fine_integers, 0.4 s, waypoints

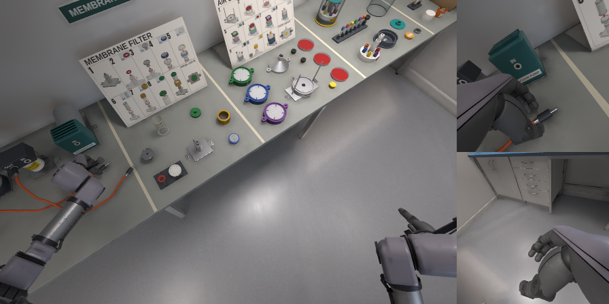R 396 -468 207, 70 3 -71, -39 -82 -41, 45, tips 15 17 124, 23 77 126, 5 77 125, -11 40 66, -27 38 59. L 350 586 31, 6 -4 -100, -48 -88 1, 27, tips 15 -26 124, 22 -67 125, 5 -67 125, -11 -40 66, -27 -38 60. Base. Camera 217 14 827, 38 9 -92, 24 -97 0
39558,-46827,20681,-25813,7831,-10451,4541,1517,1679,12418,2323,7739,12559,500,7701,12531,-1133,4034,6577,-2709,3780,5910,35002,58594,3132,30217,-7693,1007,2651,1514,-2581,12434,2230,-6742,12522,500,-6720,12539,-1127,-3962,6572,-2712,-3800,5973,0,0,0

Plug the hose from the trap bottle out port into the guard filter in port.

39569,-46759,20614,-25820,7838,-10379,4597,1519,1529,12432,2373,7750,12542,500,7760,12527,-1155,4032,6586,-2738,3773,5919,35248,58476,1506,30348,-7492,1053,2707,1534,-2560,12454,2239,-6737,12524,500,-6704,12533,-1146,-3960,6582,-2685,-3752,5914,-47,43,3
